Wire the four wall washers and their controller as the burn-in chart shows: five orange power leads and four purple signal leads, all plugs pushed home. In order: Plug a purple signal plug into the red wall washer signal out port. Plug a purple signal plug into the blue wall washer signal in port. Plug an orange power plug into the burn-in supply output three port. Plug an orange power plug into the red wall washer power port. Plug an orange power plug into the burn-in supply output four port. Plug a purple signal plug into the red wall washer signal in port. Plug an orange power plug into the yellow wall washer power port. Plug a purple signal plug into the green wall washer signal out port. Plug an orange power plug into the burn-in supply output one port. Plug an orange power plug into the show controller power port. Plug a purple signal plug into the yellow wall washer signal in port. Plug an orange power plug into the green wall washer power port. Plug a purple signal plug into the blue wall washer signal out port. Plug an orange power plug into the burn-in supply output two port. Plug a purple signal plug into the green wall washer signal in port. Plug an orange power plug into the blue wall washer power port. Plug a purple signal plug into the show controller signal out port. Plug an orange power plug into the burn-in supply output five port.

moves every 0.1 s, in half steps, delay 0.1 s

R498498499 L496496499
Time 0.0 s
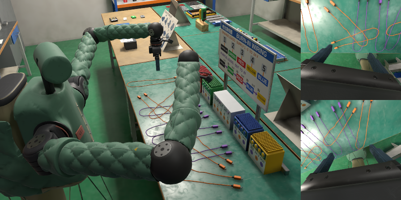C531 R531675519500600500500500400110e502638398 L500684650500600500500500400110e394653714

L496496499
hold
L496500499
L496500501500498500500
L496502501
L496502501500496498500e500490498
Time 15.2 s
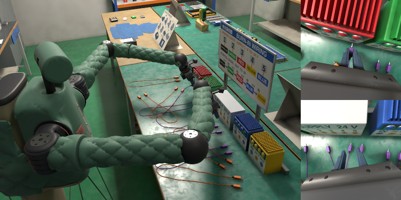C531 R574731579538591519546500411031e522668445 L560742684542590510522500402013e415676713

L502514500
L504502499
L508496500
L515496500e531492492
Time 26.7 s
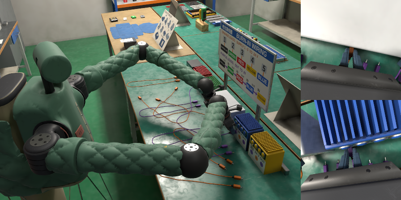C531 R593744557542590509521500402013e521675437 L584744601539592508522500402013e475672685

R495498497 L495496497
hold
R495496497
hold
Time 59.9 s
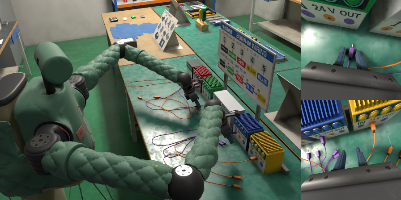C531 R582731526542591508519499402031e511669405 L561752638542591506515500401031e437676707

hold
hold
hold
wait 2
L500474500
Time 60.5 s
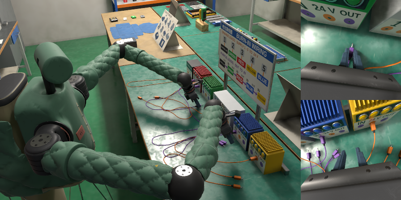C531 R582731526542591508519499402031e511669405 L561752638542591506515500401013e437676707

L501448506e507486496
L512428516500494500500e509476496
Re505502511 L524426521500486500500
L532448523500488500500
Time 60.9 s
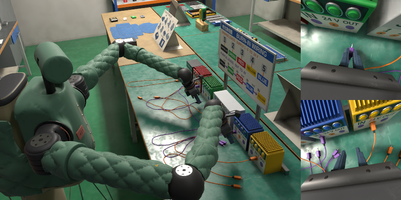C531 R582731526542591508519499402031e511669405 L563742640542591507517500401013e437672707

L533472518500494500500
L522490513
hold
hold
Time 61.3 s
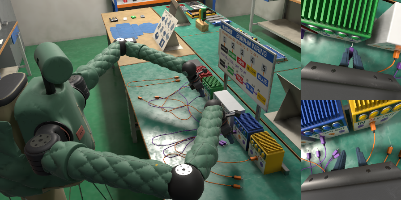C531 R582731526542591508519500402031e511668405 L569738644541591509521500402013e439671706

hold
hold
hold
L500498498
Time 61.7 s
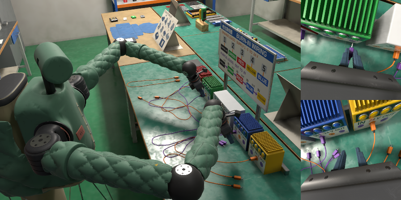C531 R582731526542591508519500402031e511668405 L568737644541591509521500402013e439671706

hold
L498498499
hold
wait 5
L498508499
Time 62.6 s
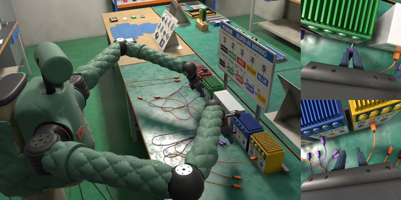C531 R582731526542591508519499402031e511668405 L568738644541591509521500402013e439671706

L498522499
L500528498
L501522498
L502512500
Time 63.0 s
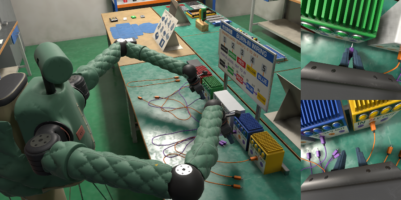C531 R582731526542591508519499402031e511668405 L569743644541591509521500402013e440672706

L504504499
L508498500
L513496501
L517496504
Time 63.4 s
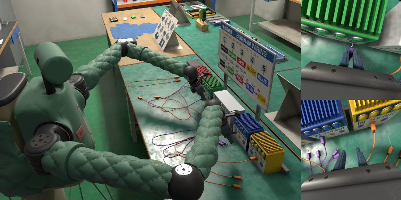C531 R582731526542591508519499402031e511668405 L571744644541591509521500402013e441673705

L521496503
L524496504
L521496503
L519496503
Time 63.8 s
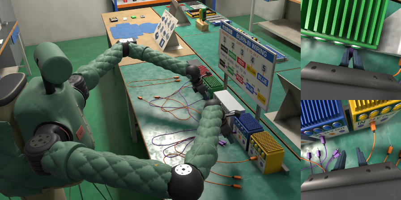C531 R582731526542591508519499402031e512668405 L574744645540591509521500402013e444673704

hold
hold
L502496501
L496496499
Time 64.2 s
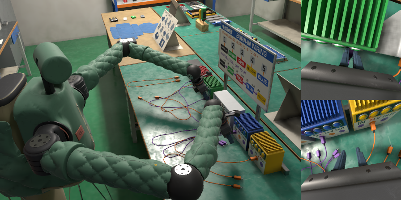C531 R582731526542591508519499402031e512668405 L574744645540591509521500402013e444673704

L495496497
L495496497
hold
hold
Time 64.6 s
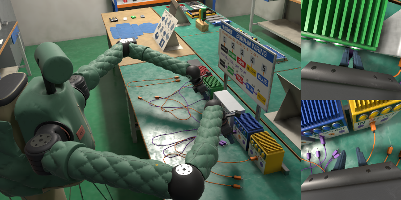C531 R582731526542591508519499402031e511668405 L574744645541591509522500402013e443673704

L495496497500500500518
hold
hold
hold
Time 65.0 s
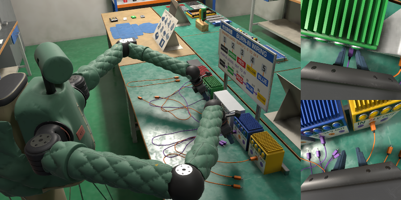C531 R582731526542591508519500402031e511668405 L573744645541591509522500402031e443673704

L498492499
L489476499
L477458506
L460448531e463492516
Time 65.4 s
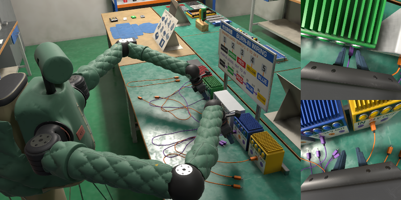C531 R582731526541591508519500402031e511668405 L571740646541591509522500402031e441672706

L451452560500502500500e442496523
L451468582500504500500e435502522
L453486592
L458494597500504500500
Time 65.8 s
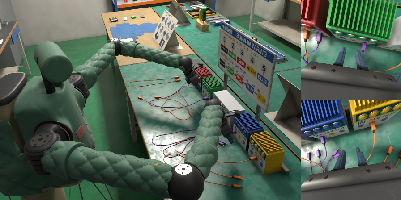C531 R582731526542591508519499402031e511668405 L562734661542591508520500402031e425673711

L460496595
L460496595500504500500
L458494595
L458494597502502500500
